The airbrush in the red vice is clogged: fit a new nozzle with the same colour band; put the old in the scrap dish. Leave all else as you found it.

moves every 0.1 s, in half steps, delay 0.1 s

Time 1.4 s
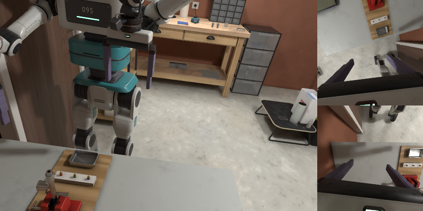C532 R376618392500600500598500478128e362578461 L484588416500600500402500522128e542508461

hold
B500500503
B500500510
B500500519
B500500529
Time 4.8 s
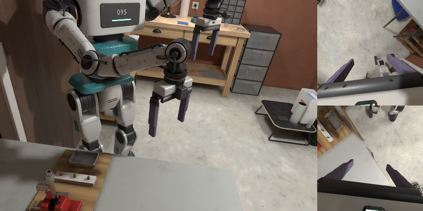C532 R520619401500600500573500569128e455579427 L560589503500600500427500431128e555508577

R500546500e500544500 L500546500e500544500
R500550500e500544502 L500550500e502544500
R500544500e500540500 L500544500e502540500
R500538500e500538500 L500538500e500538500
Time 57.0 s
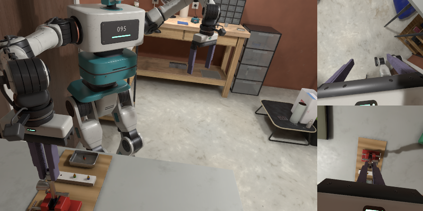C532 R445618341500600500400500508017e405566403 L560605503500600500427500431128e555525577

R497502503
hold
hold
hold
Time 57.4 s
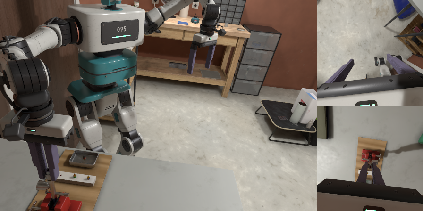C532 R445619342500600500400500508017e404566403 L560605503500600500427500431128e555525577

hold
R498504501
R498506501
hold
R498502501
hold
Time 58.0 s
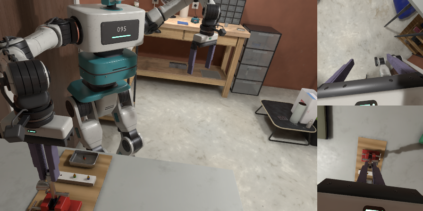C532 R445619342500600500400500508017e404566403 L560605503500600500427500431128e555525577

hold
R498502501500546500500
R498502501500590500500
R498502501502604500500e500498502
R498502501502606500500
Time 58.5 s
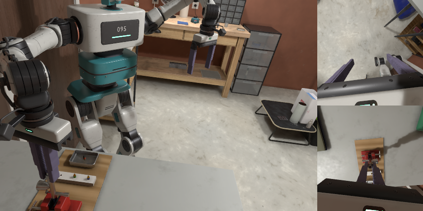C532 R445619342500600500409500540017e404567403 L560605503500600500427500431128e555525577

R498502501500606500500
R498502501500606500500
R498502501502606500500
R498502501502606500500
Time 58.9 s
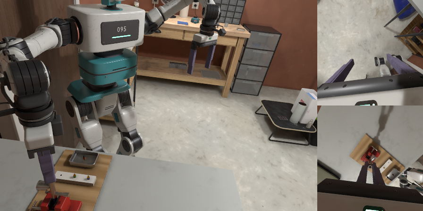C532 R445619342500600500475500597017e404567403 L560605503500600500427500431128e555525577

R498502501500606500500e498500500
R498502501500606500500
R498502501502606500500
R498500501500606500500
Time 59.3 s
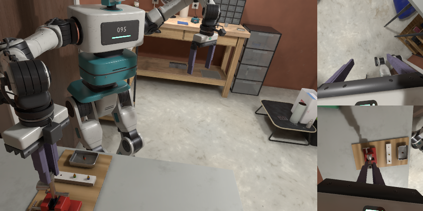C532 R445619342500600500553500585017e404568403 L560605503500600500427500431128e555526577

R498500501500606500500e496500501
R498500501500606498500
R498500501500606500500
R498500501502606500500
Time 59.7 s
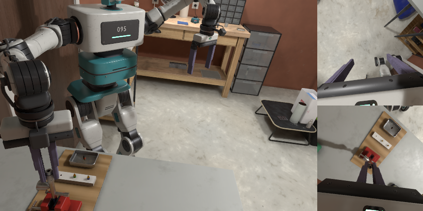C532 R445619342500600499598500520017e404568403 L560605503500600500427500431128e555525577

R498500501502606500500
R498500501500606500500e500498500
R498500501500606500500
R498500501500606500500
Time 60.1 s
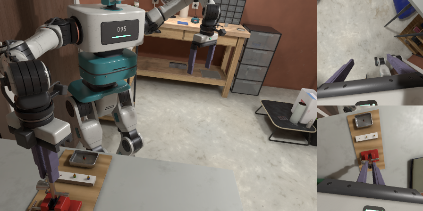C532 R445619342500600500582500443017e404569403 L560605503500600500427500431128e555525577

R498500501500606500500
R498500501500606500500
R498500501500606500500e498502500
R498500500500606500500
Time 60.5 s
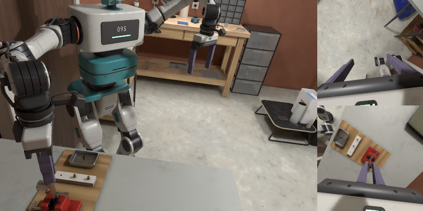C532 R445619342500600500526500403017e405570403 L560605503500600500427500431128e555525577

R498500500500606500500
R498500501500598500510
R498500501500560500508
R498500501500520500500
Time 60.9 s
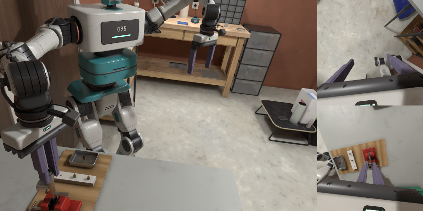C532 R445619342500600500445500416018e405570403 L560605503500600500427500431128e555525577

hold
hold
hold
hold
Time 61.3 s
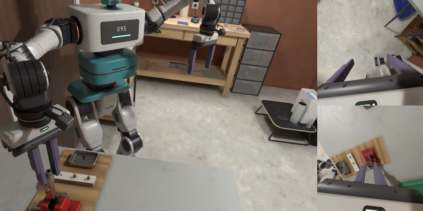C532 R445619342500600500442500418025e405571403 L560605503500600500427500431128e555525577

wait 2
R500500500500456500500e496492499
R500500500500414500500
R500500500500400500500
R500500498500398500500
